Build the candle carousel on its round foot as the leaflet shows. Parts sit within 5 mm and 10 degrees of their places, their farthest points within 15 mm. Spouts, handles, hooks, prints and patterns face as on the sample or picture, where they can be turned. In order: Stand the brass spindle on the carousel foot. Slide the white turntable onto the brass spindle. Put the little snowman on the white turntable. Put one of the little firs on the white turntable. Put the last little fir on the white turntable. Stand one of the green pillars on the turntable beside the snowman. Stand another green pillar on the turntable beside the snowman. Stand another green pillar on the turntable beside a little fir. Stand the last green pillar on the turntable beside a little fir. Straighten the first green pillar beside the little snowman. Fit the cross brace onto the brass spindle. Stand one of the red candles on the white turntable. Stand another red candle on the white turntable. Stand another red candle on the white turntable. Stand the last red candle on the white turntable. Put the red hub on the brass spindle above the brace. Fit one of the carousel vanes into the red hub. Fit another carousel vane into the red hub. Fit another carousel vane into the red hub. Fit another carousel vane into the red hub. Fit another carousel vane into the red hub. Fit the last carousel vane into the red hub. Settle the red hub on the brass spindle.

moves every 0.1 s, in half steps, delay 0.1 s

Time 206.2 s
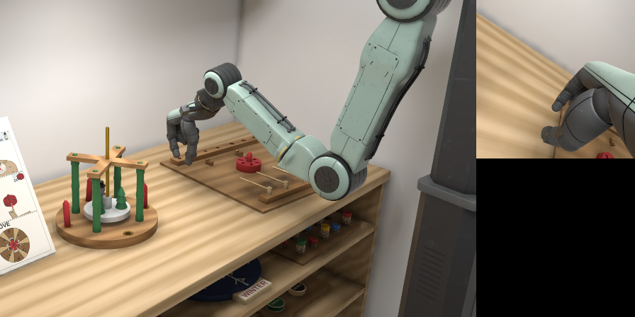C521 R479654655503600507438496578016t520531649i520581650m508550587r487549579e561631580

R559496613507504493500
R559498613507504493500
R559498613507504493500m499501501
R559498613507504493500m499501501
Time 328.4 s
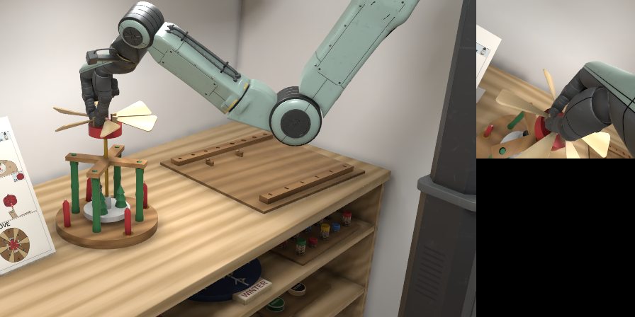C521 R432614595496600507442492581000t519547648i523565650m508554575r486552567e533597565

R503498500501514499500
R507500498t505521492i503479491
Rt505514496i502486495
R503500500t505511497i502489496
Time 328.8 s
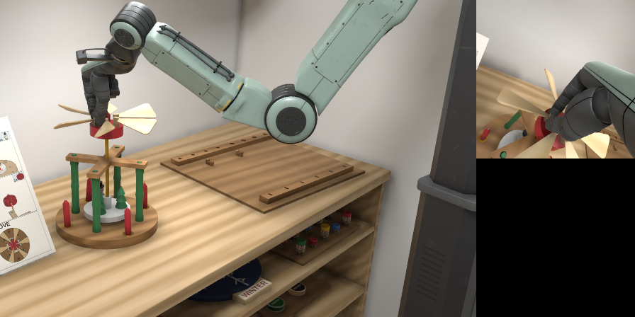C521 R433614595497600508447492585000t520547648i522566650m508554575r486552567e532596565

hold
Rt504511496
hold
hold
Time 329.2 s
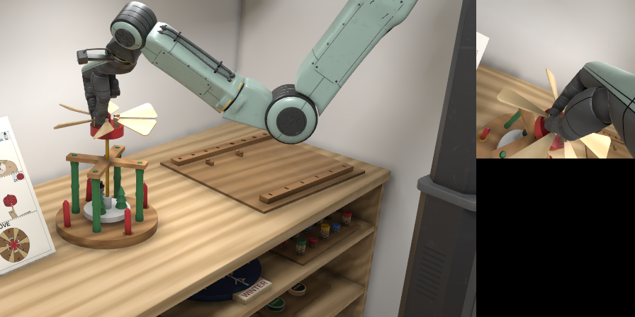C521 R433614595497600508447492585000t520546649i522566650m508554575r486552567e532596565

Rt502508498i501493498
Rt500502500i500498500
Rt500499500i500501500
hold
Rt501499500i500501500
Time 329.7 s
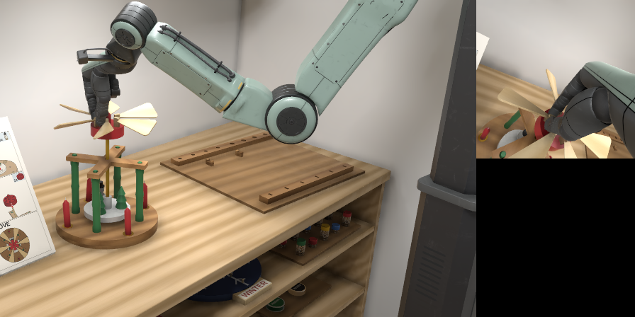C521 R433614595497600508447492585000t520545649i522567650m508554575r486552567e532596565

Ri500501500
Rt501497500i500503500
hold
Ri500501500
Rt499498500
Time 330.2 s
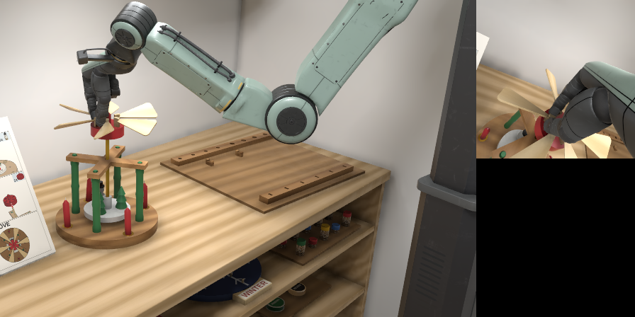C521 R433614595497600508447492585001t521542649i522570650m508554575r486552567e532596565

hold
R499500499
R499496499
R499488499t500501500
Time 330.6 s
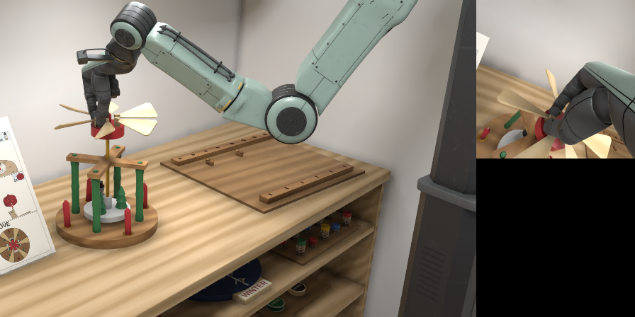C521 R433614595497600507447492585002t520541649i522569650m508554575r486552567e532596565

R500478500t500501500m500500502r500498505
R500466500i499501500m500496505r500499506
R500462500t499500500m500500507r500499506
R500478500m500498507r501499506
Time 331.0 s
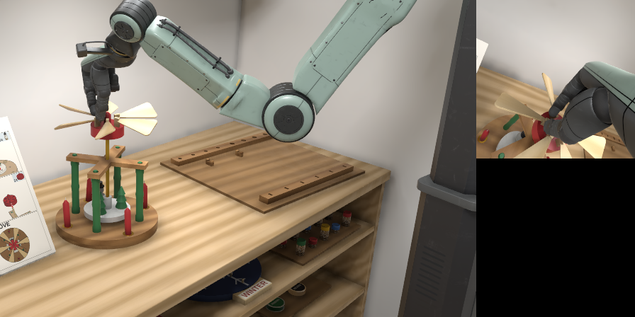C521 R432608595497600508447492584000t520542649i522570650m509552579r486551572e529594565

R500494500m499501508r501499505
Rr500498505
Rm500500503r500499503
Rt500498500i500502500m500500502
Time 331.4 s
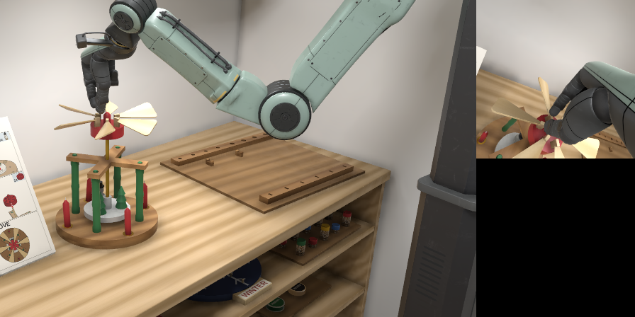C521 R432606595497600508447492585001t520542649i521570650m508552588r486549579e529594565

R503500503500498500500t500494500i499506500
R504500504t500491500i499509500
R504500504497498500500t500490500i499511500
R504500504497496500500t500489500i499511500
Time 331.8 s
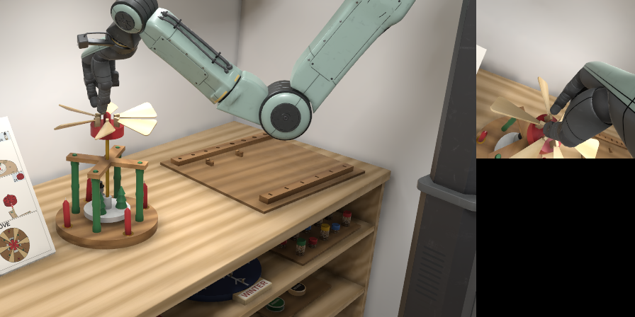C521 R433606595497600507446492584011t519535649i521577650m508552589r487548579e529594565

R504500504499496499500t500489500i499511500
R504500504499498499500t500489500i499511500
R504500504499498499500t500489500i499511500
R504500504499498499500t500489500i500511500
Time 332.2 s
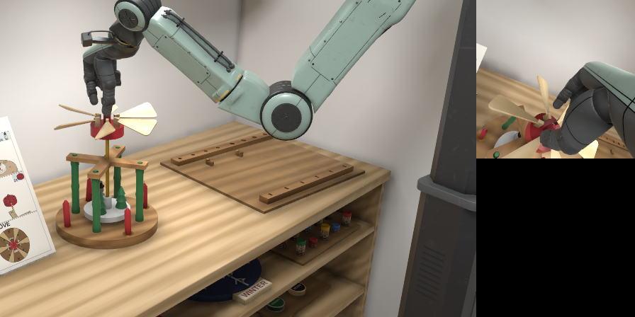C521 R434606596497600506444494583032t519521649i520592650m508552589r487548579e530595566

R503500503497498500500t500489500i500511500
R503500503497496500500t500489500i500510500
R504500504499496499500
R504500504499498499500
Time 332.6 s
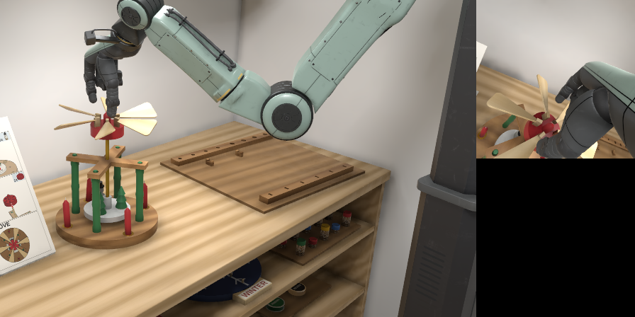C521 R435606597498600504442496581052t519507649i519606650m508552589r487548579e530595567

R504500504499498499500
R504500504499498499500
R504500504499496499500
R503500503497496500500
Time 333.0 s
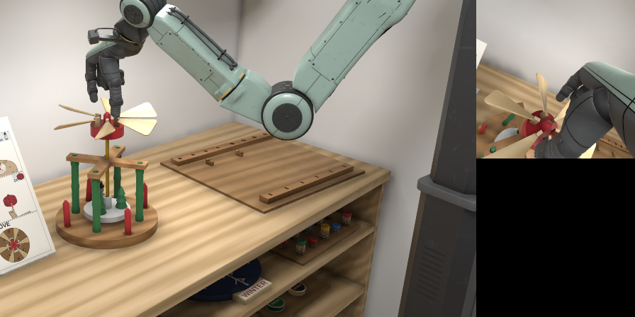C521 R436606598499600503441497580055t519505649i519607650m508552589r487548579e531595568

R503498503497498500500
R504498504499498499500
R504500504499498499500
R503500503499498499500
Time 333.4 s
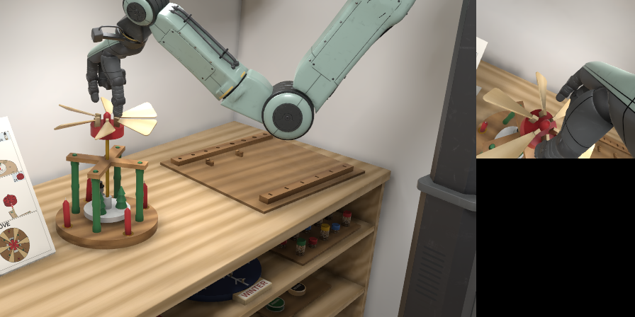C521 R437606598499600501439499579055t519505649i519607650m508552589r487548579e531595569

hold
hold
hold
R501508501
